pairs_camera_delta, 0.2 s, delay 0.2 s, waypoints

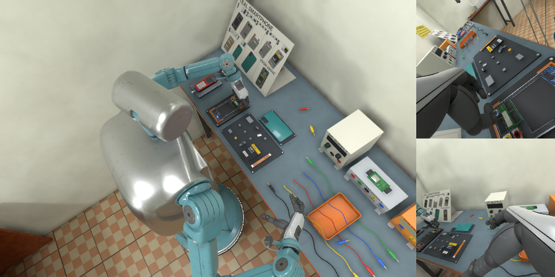R 240 234 966, -33 -34 88, 84 -54 10, 96, tips 15 -12 123, 21 106 124, 4 106 125. L 163 -175 1390, 17 44 88, -56 -70 45, 5, tips 18 -33 106, 18 -61 108, 6 -44 75. Base. Camera 1224, -17 -43 -88

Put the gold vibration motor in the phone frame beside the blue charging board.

R: position x=+0 y=+1 z=+0 thumb thumb_x=+0 thumb_y=+0 thumb_z=+0 | L: position x=-19 y=+51 z=-29 rotation rx=-2.6 ry=-6.1 rz=-12.9 grip=+2 thumb thumb_x=+0 thumb_y=+1 thumb_z=+0 index index_x=+0 index_y=-1 index_z=+0 middle middle_x=+0 middle_y=+0 middle_z=+0 | base forward=+1 left=+0 turn_left=+0.0
